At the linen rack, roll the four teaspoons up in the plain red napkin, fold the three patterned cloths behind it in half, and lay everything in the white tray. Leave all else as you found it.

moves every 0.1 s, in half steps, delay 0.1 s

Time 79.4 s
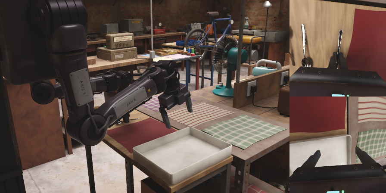C518 R529601495525595518577469556110e454574423 L470628558500600500559500419008e390573516

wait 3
L497500499500500500503
L497500499500500500503
L497498499500500500503
L497498499500500500503
L498498501500500500503
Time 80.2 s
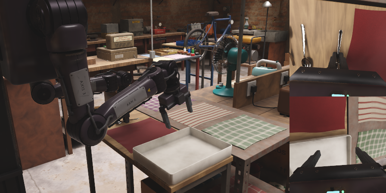C518 R529601495525595518577469556110e454574423 L470628558500600500559500419011e390573516

L500498500500500500496
L499498498
hold
hold
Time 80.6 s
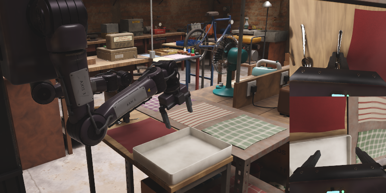C518 R529601495525595518577469557110e454574423 L470628558500600500559500419006e390573516

hold
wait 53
L499500498
hold
hold
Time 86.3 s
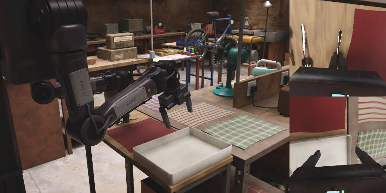C518 R529601495525595518577469556110e454574423 L470628558500600500559500419006e390573516

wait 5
L499488498504504495500
L501476497509508488500
L501470497511510487500
L501474497509512488500
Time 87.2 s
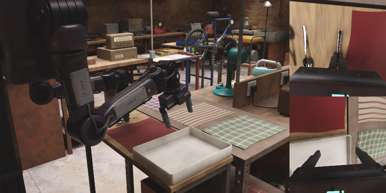C518 R529601495525595518577469557110e454574423 L470626558504600503557500418006e387574515

L503478496509514491500
L504482495508514493500
L506486494506518494500
L509490491507520496500
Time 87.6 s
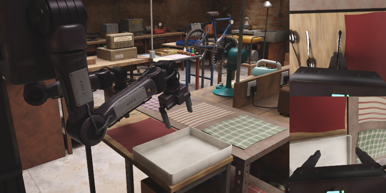C518 R529601495525595518577469556110e454574424 L471621557512599509548502412006e383574515

L514490488507524496500
L516490484508528498500
L519490480509530500500e507498517
L521492479509532500500e509498520
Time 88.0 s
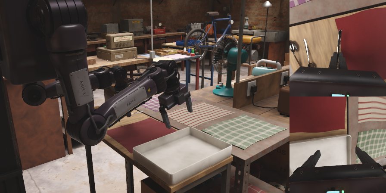C518 R529601495525595518577469556110e454574424 L474619554516598512531506405006e382574515

L524494478509534500500e512498521
L524494478509534500500
L525494475510538501500
L525494475508536502500
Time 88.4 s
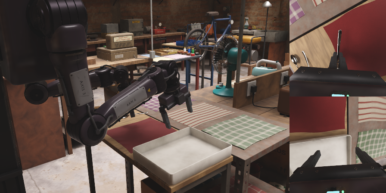C518 R529601495525595518577469556110e454574424 L480618550519597515507514401006e383574520

L523496476506534503500
L520496475506532503500
L521498477505530504500
L521500477504532507500
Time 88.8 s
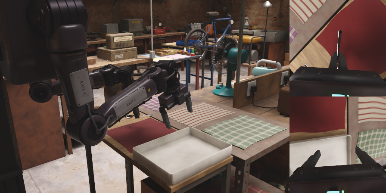C518 R529601495525595518577469556110e454574423 L486617545521597515480519404006e387573522

L522500479505534509500
L523504476503534510500
L522506474500534512500
L522506474500534512500
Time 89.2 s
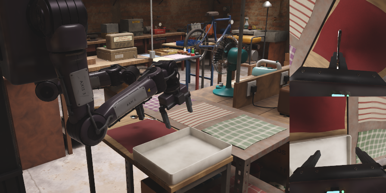C518 R529601495525595518577469556110e454574423 L491618540518598513455520413006e394572522

L521506477498534513500
L520506478498532513500
L516506480497526511500
L514506483496522509500
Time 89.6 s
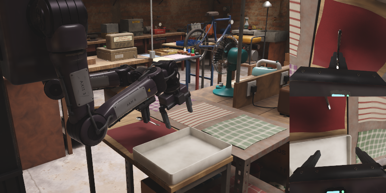C518 R529601495525595518577469556110e454574423 L496620535511599508432513427006e404570520

L511508487495518507500
L509508491495514507500
L503508494497510506500
L500506496497506504500
